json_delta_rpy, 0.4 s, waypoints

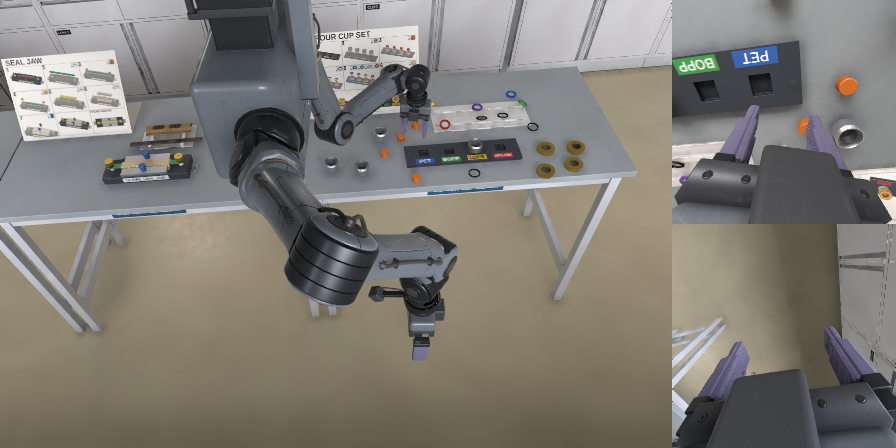R 323 -382 260, 0 0 -100, 0 -100 0, 94. L 376 460 91, 0 0 -100, -97 23 0, 59. Base. Camera 232 -910 1265, -7 63 -77, 100 3 -6

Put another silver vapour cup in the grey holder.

{"right": {"position": {"x": -0.5, "y": 0.5, "z": -0.4}}, "left": {"position": {"x": -0.6, "y": 0.6, "z": 0.1}, "rotation": {"roll": 0.1, "pitch": -0.1, "yaw": 0.7}}, "base": {"forward": -77.3, "left": 84.4, "turn_left": -3.3}}
